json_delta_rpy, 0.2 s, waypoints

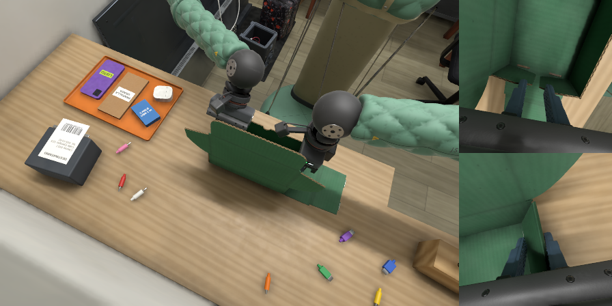R 735 -157 45, 55 5 -84, 12 -99 2, 29. L 690 54 76, 8 1 -100, -99 -15 -8, 28. Base. Camera 1015 1 677, -38 -17 -91, -52 85 6

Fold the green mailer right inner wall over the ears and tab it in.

{"right": {"position": {"x": 1.2, "y": -5.5, "z": -6.2}, "rotation": {"roll": -0.4, "pitch": 0.2, "yaw": -0.1}, "grip": 0.21}, "left": {"position": {"x": -2.7, "y": 0.0, "z": -9.2}, "rotation": {"roll": 0.0, "pitch": 0.4, "yaw": 0.0}, "grip": 0.28}, "base": {"forward": -0.1, "left": 0.1, "turn_left": 0.0}}
